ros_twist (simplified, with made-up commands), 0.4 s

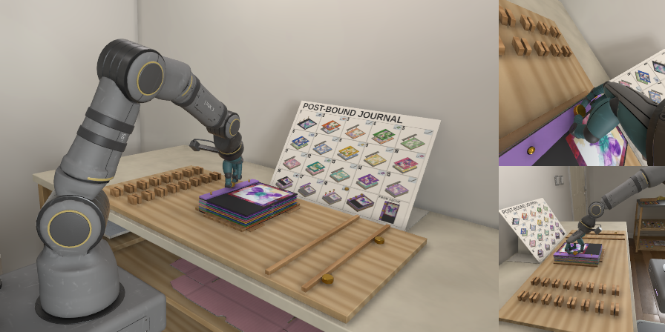R 526 61 889, -1 -1 -100, 94 34 -1, 7, tips 14 26 90, 16 53 91, 5 37 54. Base. Camera -265 -634 1254, 75 60 -28, 64 -77 5

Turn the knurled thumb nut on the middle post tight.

twist: {linear: {x: -0.002, y: 0.000, z: 0.001}, angular: {x: 0.00, y: 0.00, z: -1.50}}
gripper: {position: 0.000}
thumb: {thumb_x: 0.001, thumb_y: -0.003, thumb_z: 0.002}
index: {index_x: 0.001, index_y: -0.002, index_z: -0.001}
middle: {middle_x: 0.000, middle_y: 0.003, middle_z: -0.003}
cmd_vel: {linear: {x: 0.000, y: 0.000}, angular: {z: 0.000}}
